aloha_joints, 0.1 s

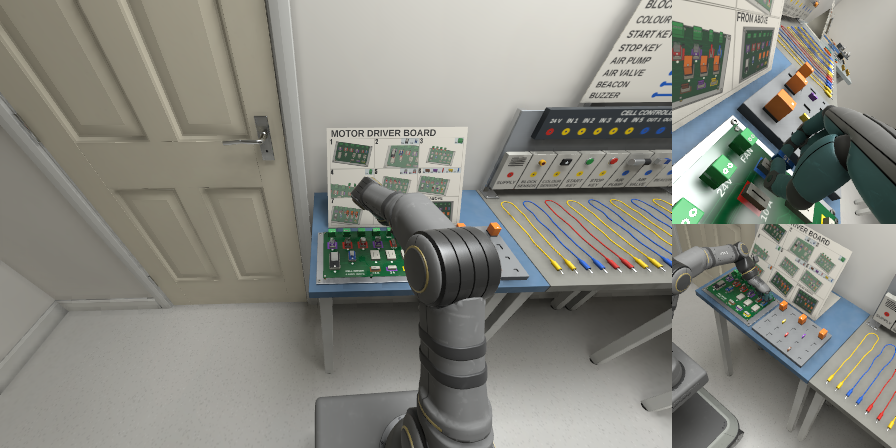R joints 0 27 8 88 -47 77 116, 518 -75 34, 3 -10 -99, -3 -99 10, 0, tips 16 32 90, 16 45 91, 6 37 53. Torso joints 370. Base. Camera 23 154 549, 74 -5 -67, -6 -100 0
[-0.006, 0.471, 0.137, 1.535, -0.829, 1.350, 2.023, 0.00, 0.016, 0.032, 0.090, 0.016, 0.045, 0.091, 0.006, 0.037, 0.053, 0.370, 0.000, 0.000, 0.000]

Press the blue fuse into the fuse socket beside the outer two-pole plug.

[-0.005, 0.470, 0.136, 1.535, -0.828, 1.350, 2.020, 0.00, 0.017, 0.038, 0.088, 0.017, 0.040, 0.088, 0.006, 0.037, 0.054, 0.370, 0.000, 0.000, 0.000]
